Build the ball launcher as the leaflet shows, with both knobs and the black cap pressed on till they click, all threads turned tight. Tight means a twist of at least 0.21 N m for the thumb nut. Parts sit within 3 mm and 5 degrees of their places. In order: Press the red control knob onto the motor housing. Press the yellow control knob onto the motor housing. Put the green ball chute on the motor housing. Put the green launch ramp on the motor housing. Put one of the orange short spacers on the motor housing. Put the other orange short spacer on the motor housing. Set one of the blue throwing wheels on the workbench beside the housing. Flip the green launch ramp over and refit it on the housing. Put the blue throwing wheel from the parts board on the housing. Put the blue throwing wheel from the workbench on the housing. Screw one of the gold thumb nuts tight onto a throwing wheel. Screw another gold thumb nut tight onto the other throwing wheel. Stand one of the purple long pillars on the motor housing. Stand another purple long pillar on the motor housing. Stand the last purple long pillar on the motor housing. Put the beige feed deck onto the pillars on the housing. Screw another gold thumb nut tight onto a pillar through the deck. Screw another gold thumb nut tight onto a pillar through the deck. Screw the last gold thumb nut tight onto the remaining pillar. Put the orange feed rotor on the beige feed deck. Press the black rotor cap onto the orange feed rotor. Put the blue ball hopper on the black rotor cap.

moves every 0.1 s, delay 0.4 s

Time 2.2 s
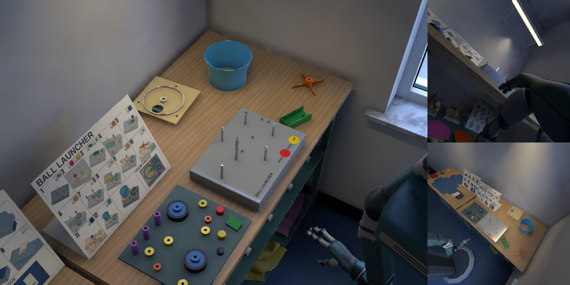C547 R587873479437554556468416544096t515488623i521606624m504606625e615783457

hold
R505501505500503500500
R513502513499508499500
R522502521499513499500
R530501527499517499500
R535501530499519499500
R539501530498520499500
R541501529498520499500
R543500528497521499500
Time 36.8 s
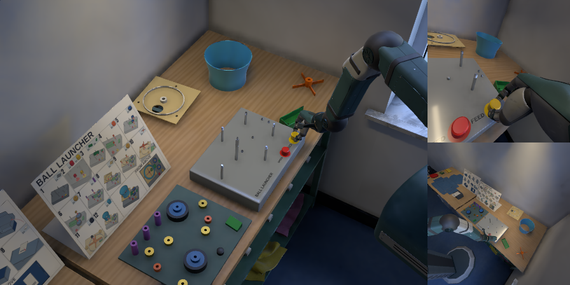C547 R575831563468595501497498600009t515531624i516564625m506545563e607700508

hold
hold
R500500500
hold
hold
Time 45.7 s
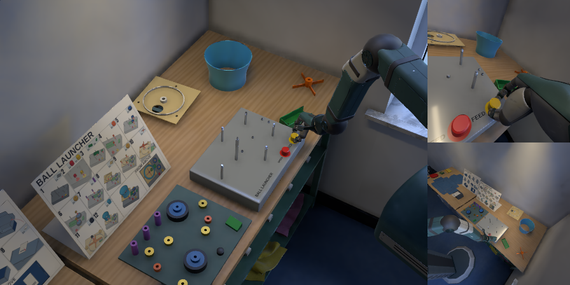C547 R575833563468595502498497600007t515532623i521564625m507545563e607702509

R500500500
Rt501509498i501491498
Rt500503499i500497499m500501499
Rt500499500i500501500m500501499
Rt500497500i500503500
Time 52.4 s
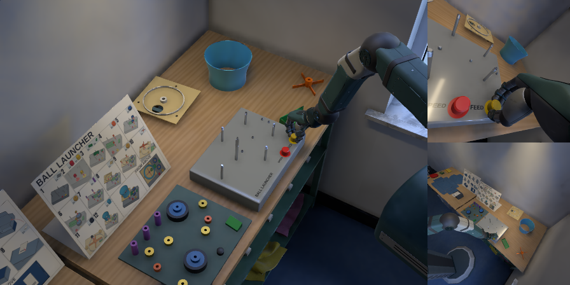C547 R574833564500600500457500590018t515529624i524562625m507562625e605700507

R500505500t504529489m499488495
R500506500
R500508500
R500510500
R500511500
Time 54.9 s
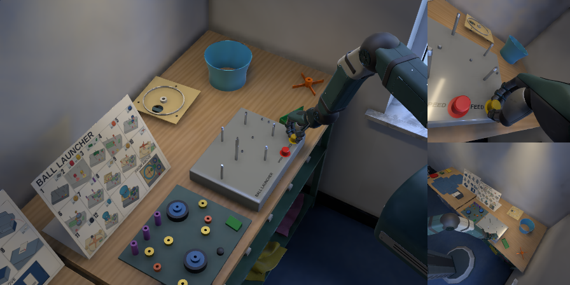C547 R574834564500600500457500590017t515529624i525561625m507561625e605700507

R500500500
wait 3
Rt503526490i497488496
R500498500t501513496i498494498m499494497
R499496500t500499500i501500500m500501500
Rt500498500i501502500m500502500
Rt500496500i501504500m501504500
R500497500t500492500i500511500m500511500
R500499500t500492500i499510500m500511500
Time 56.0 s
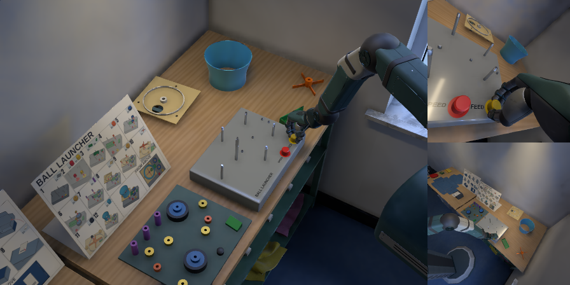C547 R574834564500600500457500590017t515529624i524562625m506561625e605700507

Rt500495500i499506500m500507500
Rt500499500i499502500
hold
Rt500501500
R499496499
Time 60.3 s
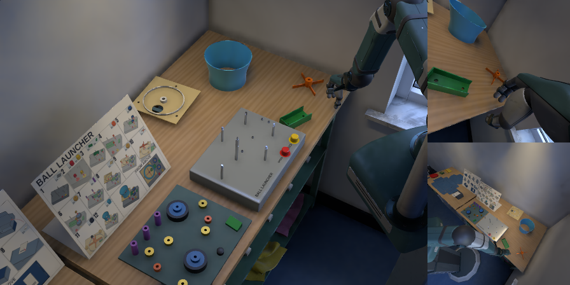C547 R611824599500600500485500599038t515520624i524573625m507573625e624689540

R474504500502488495500
R468508499503484493500
R462513499503481492500
R458515500503480491500
R457517500503481492500
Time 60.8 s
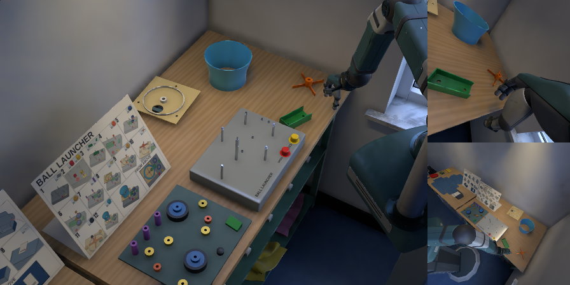C547 R608824599501600501481500598059t515510625i524584625m507584625e622689539

R459517499503484495500
R467517499502490497500
R477515499501495499500
R488512499
R495509499
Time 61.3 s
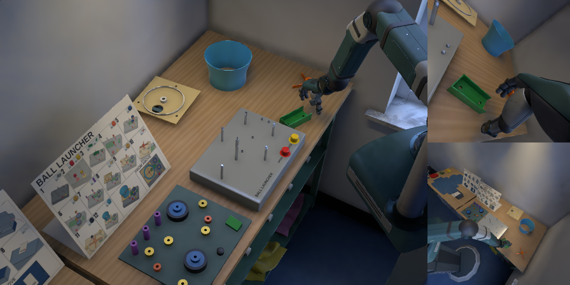C547 R590830600514599508451500587070t515504624i524589625m507589625e611697538

R499505500
R500503500500500500500
hold
hold
hold
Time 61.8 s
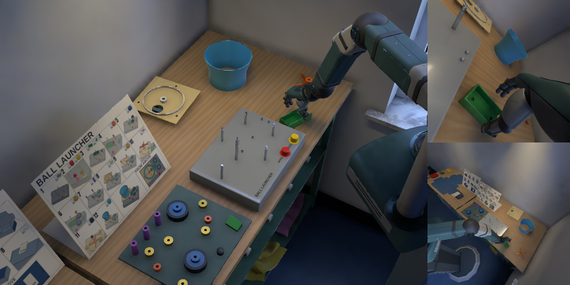C547 R580837600515598511442500582070t515504624i524589625m507589625e605706537

R499507500t500505500i500494500m500495500
R499514499
R499517499t500505500i500494500m500495500
R500515500t500505500i500494500m500495500
R500511501t500504500i500495500m500495500
R500507500t500504500i500495500m500495500
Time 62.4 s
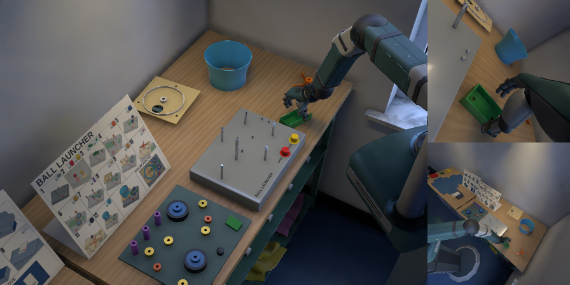C547 R580839600515598511442500582068t515505624i524588625m507589625e605707537

R500503500t500504500i500495500m500495500
Rt500504500i500495500m500495500
Rt500504500i500495500m500495500
Rt500499500i500501500m500495500
Rt500502500i500499500m499500500
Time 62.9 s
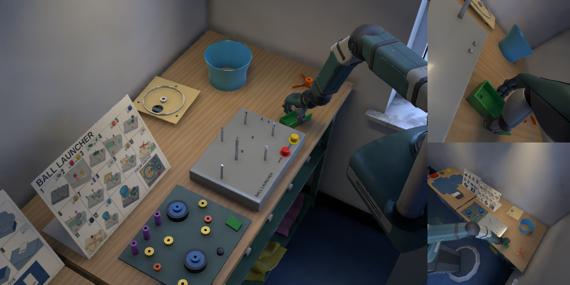C547 R579846600515598511442500582052t515512624i524579625m507580625e605714536

R500499500t500508499i499497499m500499499
R500494500t501514498i499494499m500496499
R500487500t501514498i499494499m500494498
R498477499t501514498i500493499m500493498
R494468498500499500500i500492499
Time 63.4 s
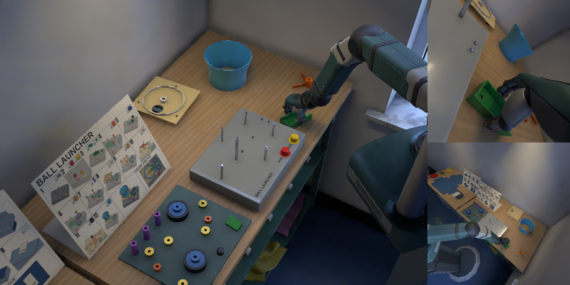C547 R579846600515598511442500582047t515513625i524576625m506575625e605714536

R485459495500497500500m500493499
R476456491500495500500
R466459485500493500500
R458467480500492500500
R454477474499490500500
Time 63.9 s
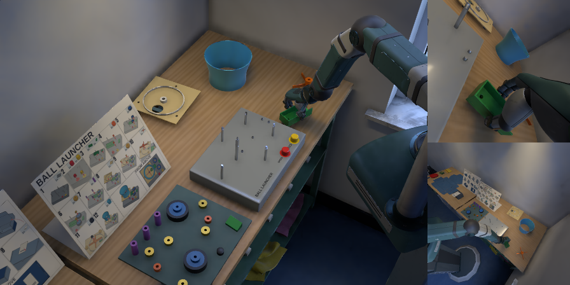C547 R578837599515598511442500581044t515516624i524575625m507575625e605706536

R453485469499489500500
R455493463500489500500
R457498458500489500500
R461504454500489500500
R464508453500489500500
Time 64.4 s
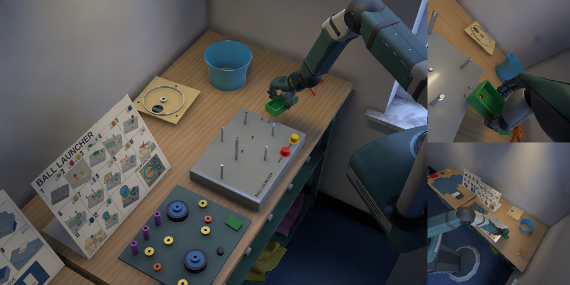C547 R561819591514598513432499573044t515516624i524575625m507575625e596689530

R471512456499491500500
R477513461499492500500
R485515471500494500500
R490516480500496500500
R494513490
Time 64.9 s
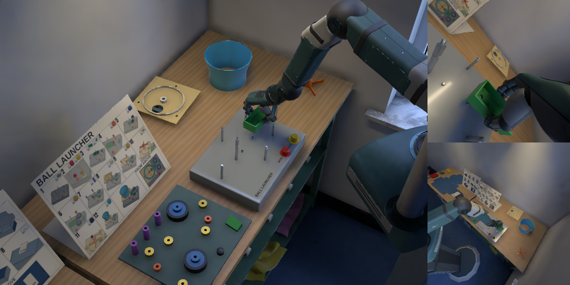C547 R541819571511598516419500558044t515516624i524575625m507575625e583686521

R497510496
R499505499
hold
hold
R500500500
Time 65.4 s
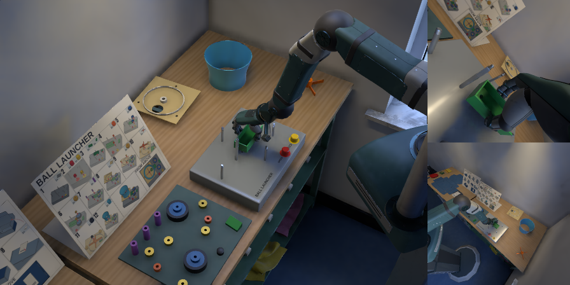C547 R533826558510598517414500551044t515516624i524575625m507575625e577691516

R500502499500501501500
R500504499499501501500
R500504499
R500504500
R500504500
R500505500
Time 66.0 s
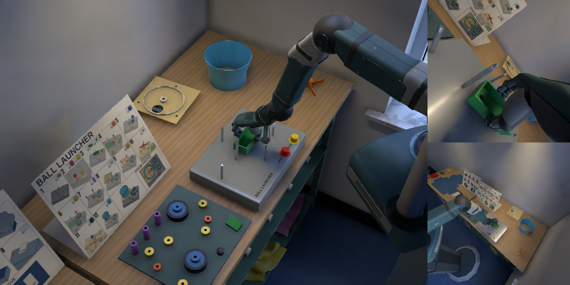C547 R533828557509598516414500551044t515516624i524575625m507575625e576693516

R500505500
R501505500
R501505500
R500504500
hold
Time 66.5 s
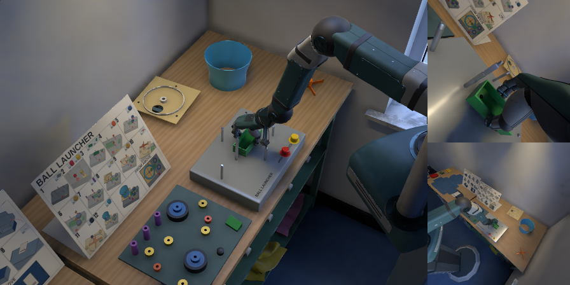C547 R533830557509598516414500552044t515516624i524575625m507575625e576695516

R500502499
hold
hold
R500500500500500500500
hold
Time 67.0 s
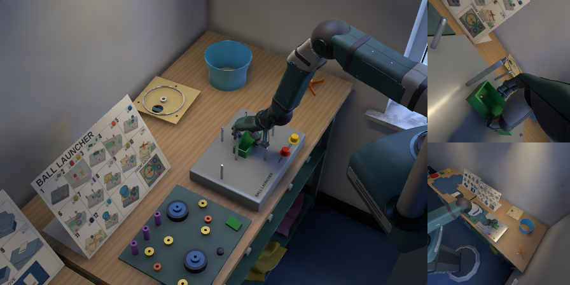C547 R533832557509598516414500552044t515515624i524574625m507575625e576697517

hold
Rt502514498i499493499
R500500500
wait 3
Rt502513498
R500501500t501506499i499497499m500497499
R500502500t500499500i500501500m500501500
Rt500498500i500503500m500503500
Rt500496500i500505500m500505500
Rt500493500i500509500m500510500
Rt500494500m500508500
Rt500498500m500504500
hold
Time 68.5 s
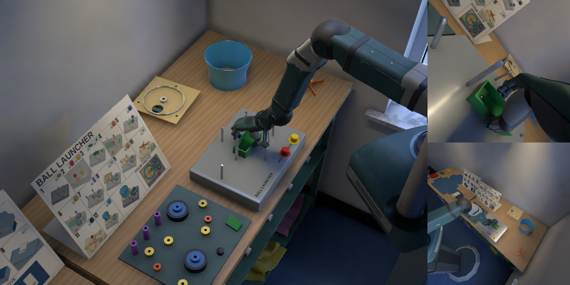C547 R533832557509598516414500552048t515513624i524576625m507576625e576697517

R501494500
R501485499
R500472498
R500462495500499500500
R500455487500498500500
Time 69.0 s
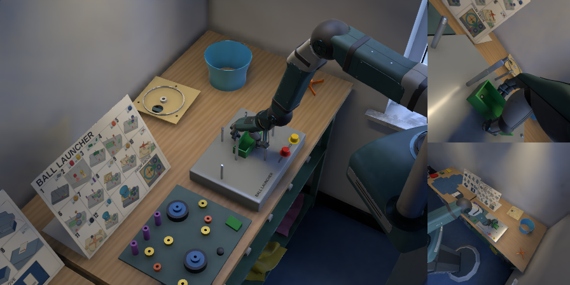C547 R533833557509598516414500552062t515508624i524585625m507585625e576697517

R500452477499498500500
R500458465498497501500
R500467455497497501500
R500480447496497502500
R500491443495497502500
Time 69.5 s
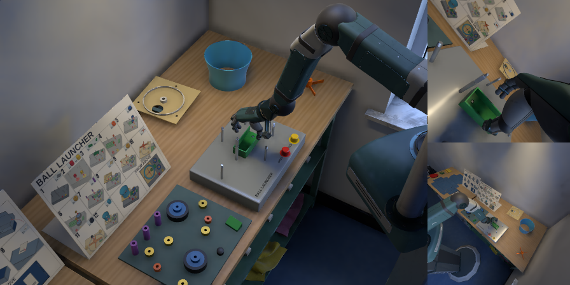C547 R533818555508598516414499551061t515508624i524585625m507585625e577683514

R500501441495497502500
R499507441495496502500
R499513441495495502500
R500517442495495501500
R500519443495494501500
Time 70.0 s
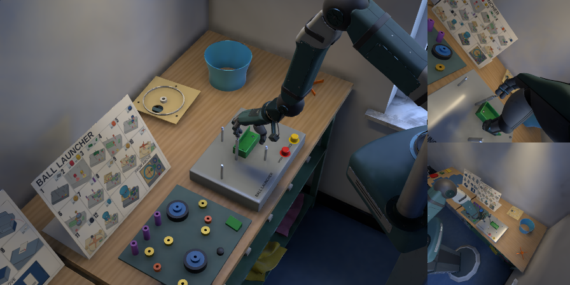C547 R533803532505599512411499546061t515508624i524585625m507585625e576666502

R499522444496493501500
R499524444496492501500
R499527445497490501500
R499527449498489501500
R499527455499489500500
